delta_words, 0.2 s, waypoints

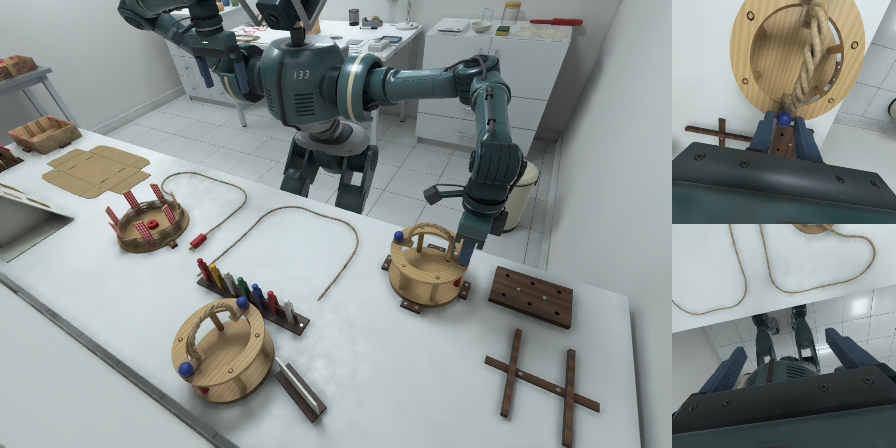R -306 302 854, 0 100 0, -88 0 47, 110. L 223 505 427, 0 100 0, 48 0 87, 28. Base. Camera 1407, -5 69 72, 100 7 0

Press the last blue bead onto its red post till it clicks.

R right 0 L down 6 ccw 1 B500500500
